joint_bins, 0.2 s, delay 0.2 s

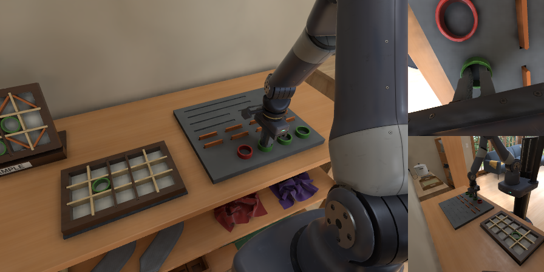R joints 17 45 101 0 34 -107, 444 -120 38, 0 0 -100, 100 0 0, 14. Torso joints 524. Base. Camera 6 302 605, 67 -30 -68, -41 -91 0

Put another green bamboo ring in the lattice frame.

128 123 128 128 133 128 57 128 128 128 128
